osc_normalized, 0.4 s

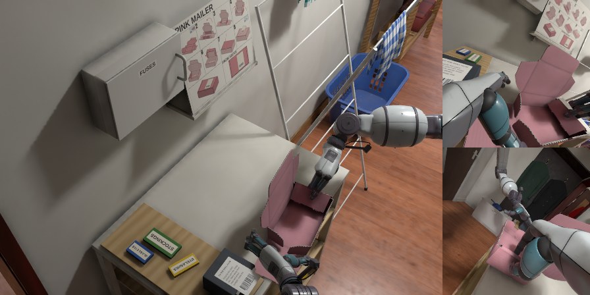R 568 -157 841, 9 36 -93, -9 93 35, 9, tips 21 38 153, 23 80 155, 8 54 91. L 542 93 844, 12 -83 -55, -99 -14 0, 119, tips 22 45 130, 30 -160 131, 6 -160 132. Base. Camera 249 826 2094, 41 -55 -73, -80 -60 0

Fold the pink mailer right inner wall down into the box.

[0.000, 0.000, 0.000, 0.000, 0.000, 0.000, 0.90, 0.000, 0.000, 0.000, 0.000, 0.000, 0.000, 0.000, 0.000, 0.000, 0.034, -0.143, -0.100, 0.000, 0.000, 0.000, -1.00, 0.000, 0.000, 0.000, 0.000, 0.000, 0.000, 0.000, 0.000, 0.000, 0.000, 0.000, 0.000]
